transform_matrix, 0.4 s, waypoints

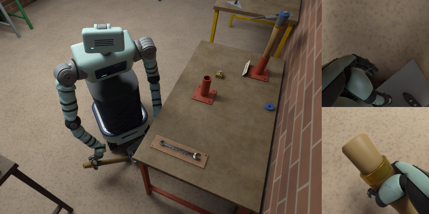R 380 -327 165, 63 -27 -73, -78 -30 -56, 0, tips 13 32 100, 17 48 101, 3 41 102. L 341 152 196, 10 -77 -63, 4 -63 77, 55, tips 13 -5 105, 18 -73 106, 4 -73 105. Base. Camera 1167 -141 1657, -57 26 -78, 45 89 -3
right matrix: 0.068 -0.776 0.627 0.380 -0.916 -0.297 -0.269 -0.327 0.395 -0.556 -0.731 0.165; gripper: 0.000; thumb: 0.013 0.032 0.100; index: 0.017 0.048 0.101; middle: 0.003 0.041 0.102
left matrix: 0.995 0.036 0.098 0.341 0.098 -0.633 -0.768 0.152 0.034 0.774 -0.633 0.196; gripper: 0.055; thumb: 0.013 -0.005 0.105; index: 0.018 -0.073 0.106; middle: 0.004 -0.073 0.105
base: 0.000 0.000 0.000

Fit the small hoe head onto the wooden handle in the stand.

right matrix: 0.069 -0.779 0.623 0.380 -0.940 -0.260 -0.221 -0.335 0.334 -0.570 -0.750 0.151; thumb: 0.015 0.058 0.087; index: 0.017 0.039 0.098; middle: 0.005 0.034 0.099
left matrix: 0.995 0.036 0.098 0.341 0.098 -0.632 -0.768 0.152 0.034 0.774 -0.632 0.195; middle: 0.004 -0.074 0.105
base: 0.000 0.000 -0.001
